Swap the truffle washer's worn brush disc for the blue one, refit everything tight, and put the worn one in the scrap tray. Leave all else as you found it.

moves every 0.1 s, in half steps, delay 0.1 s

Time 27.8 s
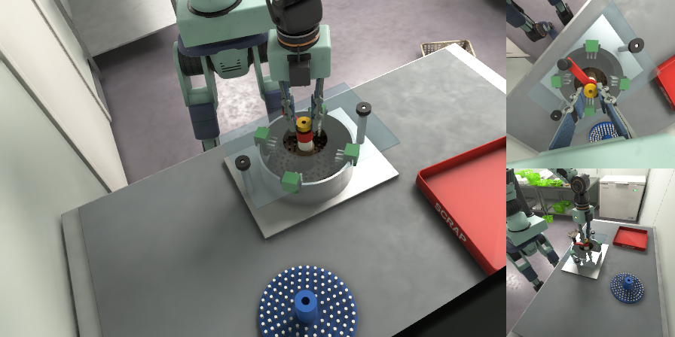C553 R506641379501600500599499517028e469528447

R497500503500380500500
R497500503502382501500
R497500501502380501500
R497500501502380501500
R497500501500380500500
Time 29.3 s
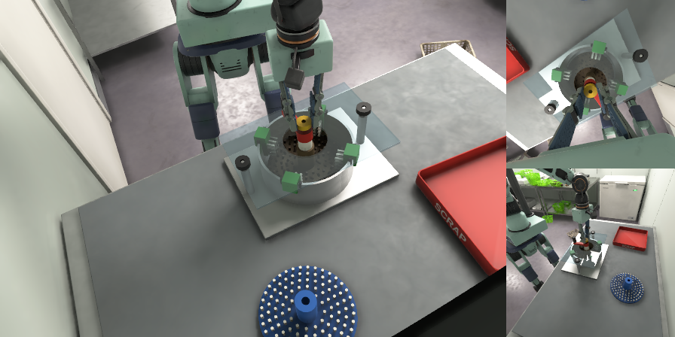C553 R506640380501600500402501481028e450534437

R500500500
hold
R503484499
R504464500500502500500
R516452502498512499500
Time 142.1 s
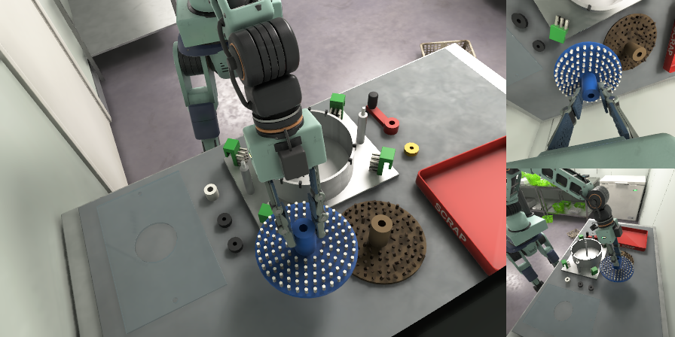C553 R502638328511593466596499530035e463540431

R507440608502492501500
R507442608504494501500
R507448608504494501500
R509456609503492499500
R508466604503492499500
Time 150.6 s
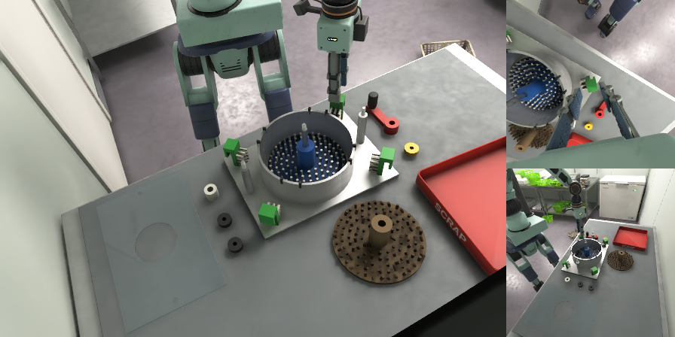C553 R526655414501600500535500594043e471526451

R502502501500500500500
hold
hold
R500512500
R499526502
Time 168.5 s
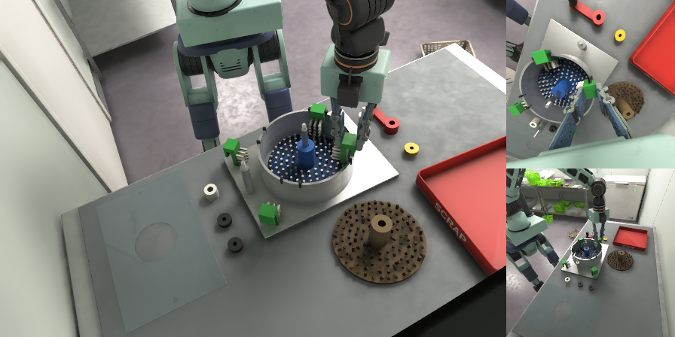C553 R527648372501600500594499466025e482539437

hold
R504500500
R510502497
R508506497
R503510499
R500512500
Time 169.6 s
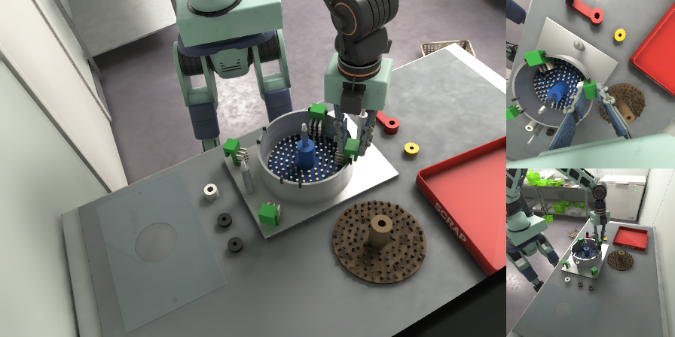C553 R528652371501600500594499466025e483541436

R500512500
R500510500
R500510500
R500510500
R500508500
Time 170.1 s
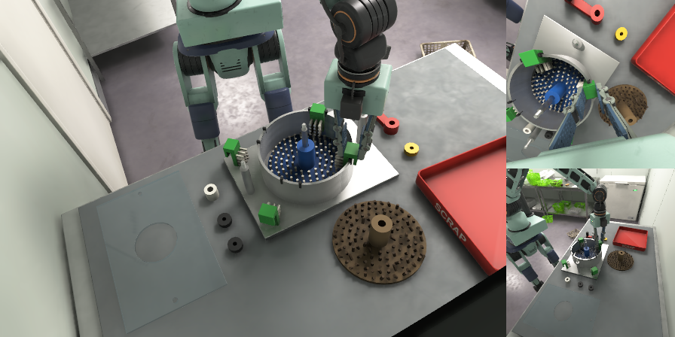C553 R528655371501600500594499466025e484542435

hold
hold
R500500500500500500517
hold
hold
hold
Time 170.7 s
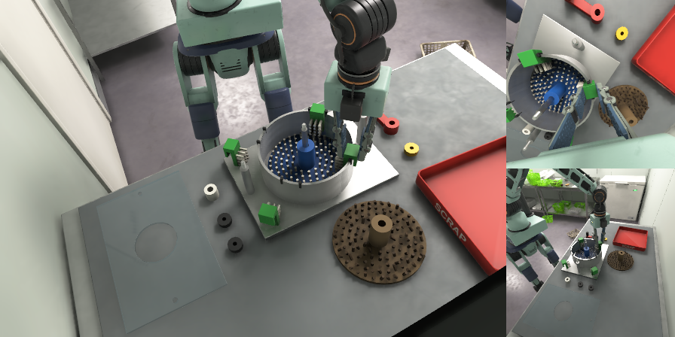C553 R528655371501600500594499466038e484542435

hold
hold
R500482500
R498462499
R491446494500492500500
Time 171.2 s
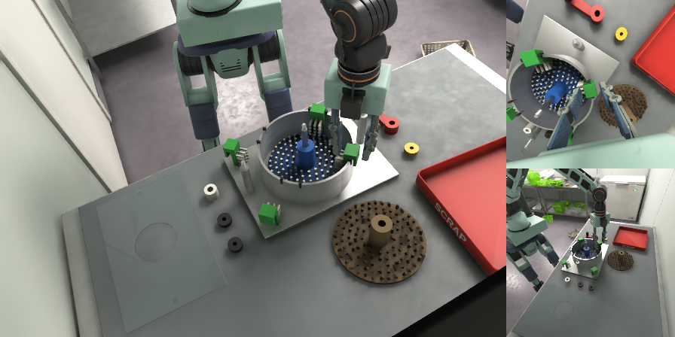C553 R528652371501600499594499466042e483541436

R479444487502478501500
R462460476502460501500
R447480466500442500500
R428498454500424500500
R414510447500410500500
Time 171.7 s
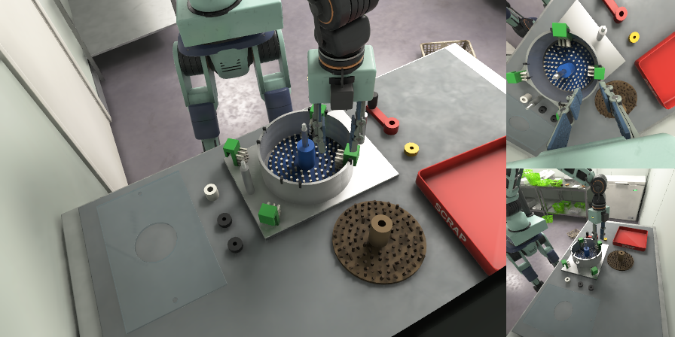C553 R516643364501600500600499509042e474539434

R407518442500400500500e433524458
R407518442500398500500
R414516447500408500500
R430516455500422500500
R447526466500440500500
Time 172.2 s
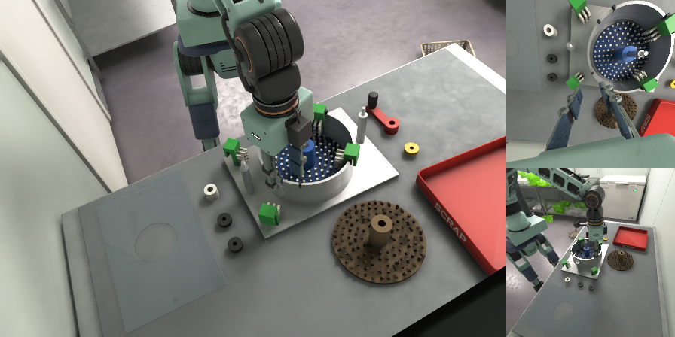C553 R493647349501600500558499581042e458547424

R462534476500458500500
R476532484500472500500
R487522490498484499500
R491516494497490501500
R494510498499494502500
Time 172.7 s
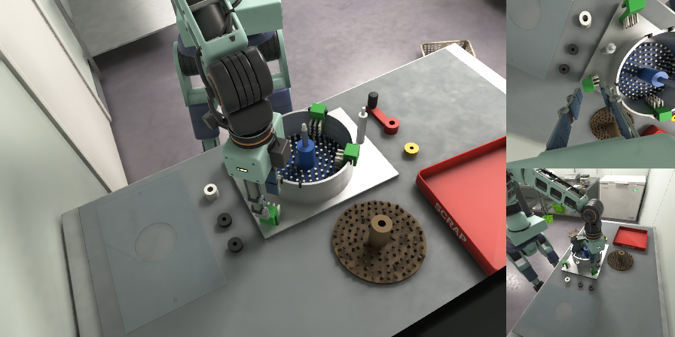C553 R486654345501600500536500593042e454551420

R498506499500496500500
hold
hold
R500498500
hold
hold
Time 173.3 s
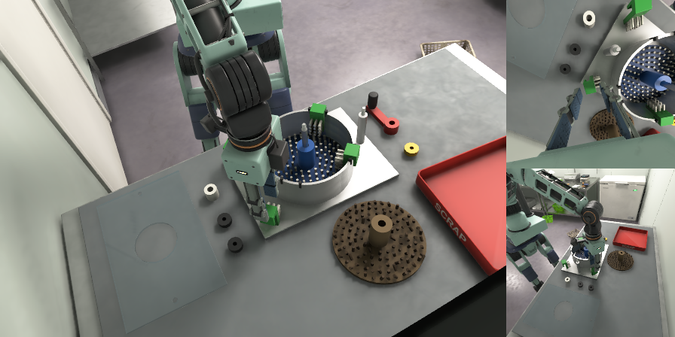C553 R486655345501600500534500594042e454552420

R498514499
R499526497
R501530498
R500522500
R499516502
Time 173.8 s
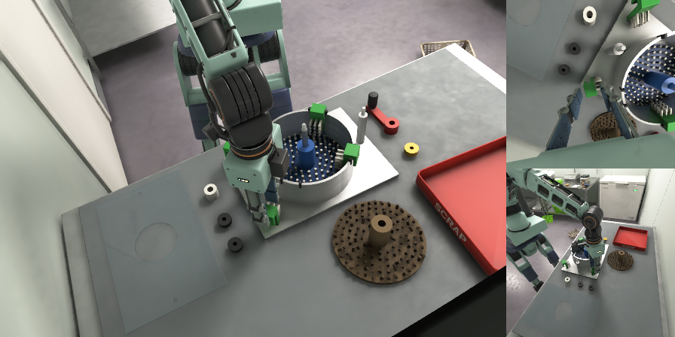C553 R485660344501600500534500594042e454554418

R500510500
R500506500
hold
hold
R500500500500500500474
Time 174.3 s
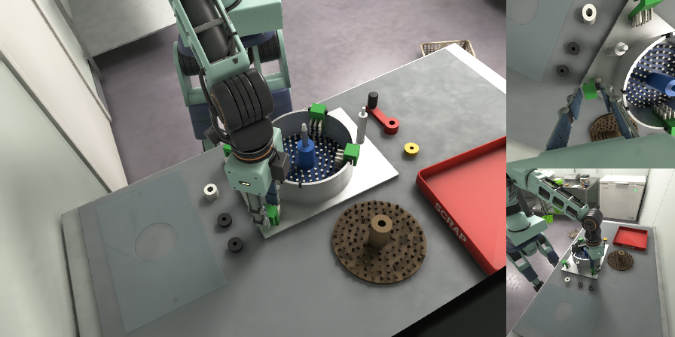C553 R485662345501600500534500594042e454554418

hold
hold
hold
hold
hold
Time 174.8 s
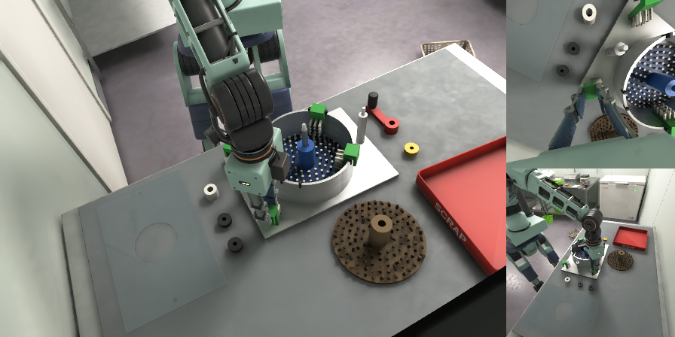C553 R485662345501600500534500594025e454555418

hold
hold
R500480500
R503456503
R509428510
R515410517
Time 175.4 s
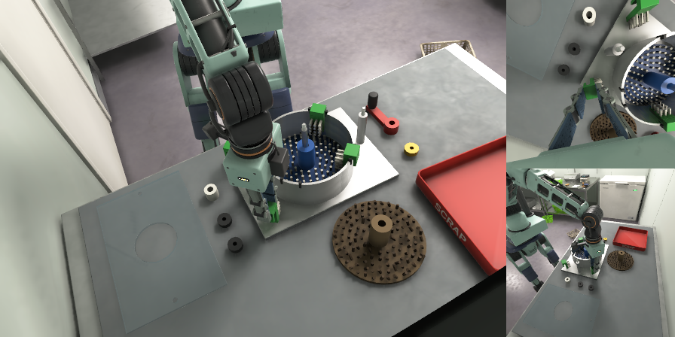C553 R486656345501600500534500594025e454550421

R518402520
R522408521
R527436530
R535464537
R538500541
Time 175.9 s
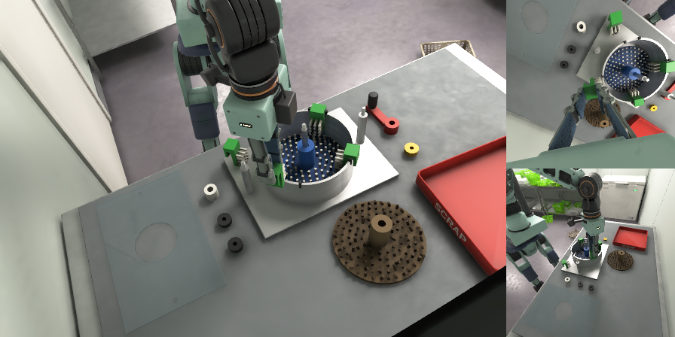C553 R492634352501600500534500594025e456540430

R535526537
R523548524
R509556510
R503550503
R501536503
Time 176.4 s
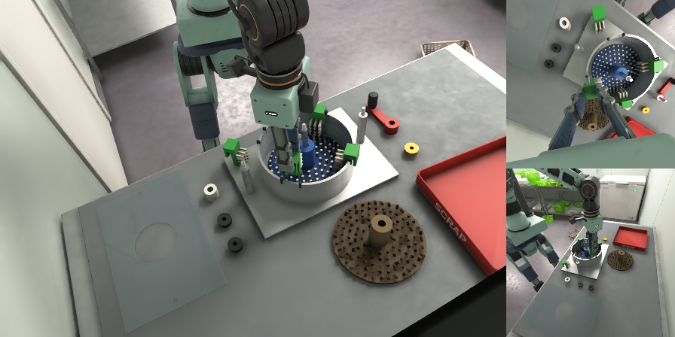C553 R498644359501600500534500594025e458541429

R500520500
R498512499
hold
R500502500
hold
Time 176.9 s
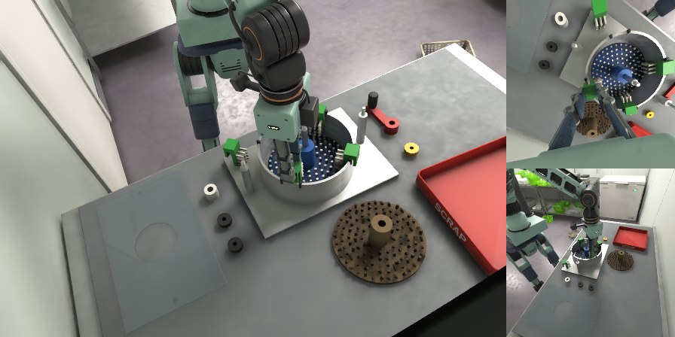C553 R498648359501600500534500594025e458542429

hold
R499500497
R498502495
R497506492
R498508495
R499510497
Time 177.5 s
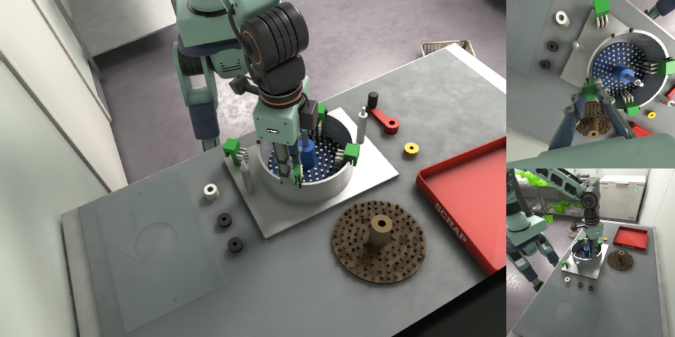C553 R498649357501600500534499594025e458543427

R500510500
R500510500
R500510500
R500512500
R500512500
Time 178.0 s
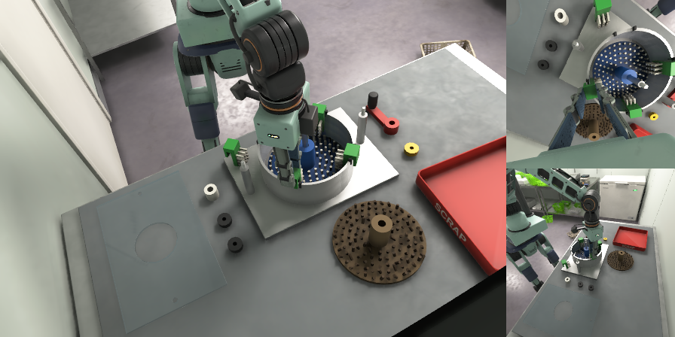C553 R498652357501600500534500594025e459544427

R500510500
R500510500
R500510500
R500512500
R500500500
